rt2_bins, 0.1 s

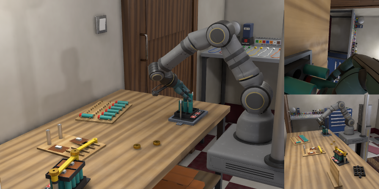R 374 -118 76, -67 -20 -72, 26 -97 2, 6, tips 13 26 105, 13 52 106, 5 38 53. Base. Camera -227 1263 573, 50 -81 -30, -86 -52 -3

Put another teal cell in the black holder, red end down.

0 129 128 126 128 128 128 255 128 128 128 128 128 128 128 128 128 128 128 128
